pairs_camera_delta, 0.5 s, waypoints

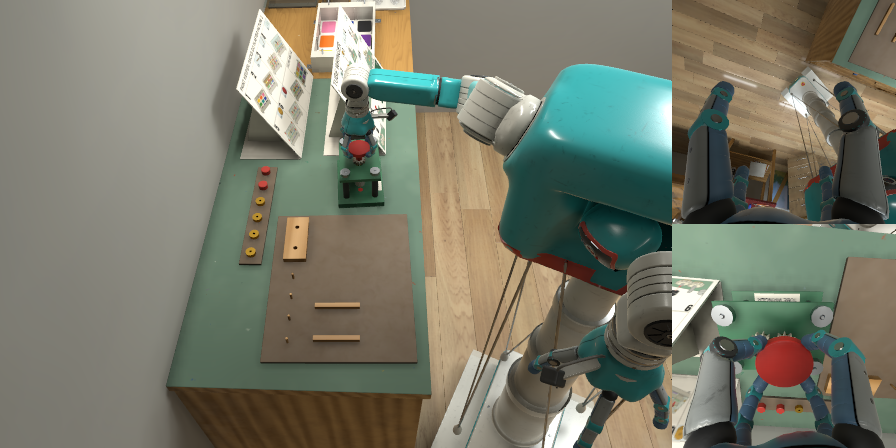R 61 -205 1470, 6 63 78, -69 59 -42, 52, tips 0 -32 123, 33 0 122, 0 33 122, -32 0 123. L 315 205 661, 6 63 77, -87 -34 35, 126, tips 0 73 123, 73 0 123, 0 -73 123, -73 0 123. Base. Camera 1165, -6 -63 -77

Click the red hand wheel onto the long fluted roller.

R: position x=+1 y=+9 z=+11 rotation rx=-0.2 ry=+0.6 rz=+0.3 grip=-15 thumb thumb_x=+0 thumb_y=+28 thumb_z=-13 index index_x=-38 index_y=+0 index_z=-20 middle middle_x=+0 middle_y=-38 middle_z=-20 ring ring_x=+38 ring_y=+0 ring_z=-20 | L: position x=-2 y=-1 z=+1 rotation rx=-0.1 ry=+0.0 rz=+0.0 | base forward=-1 left=+0 turn_left=+0.0
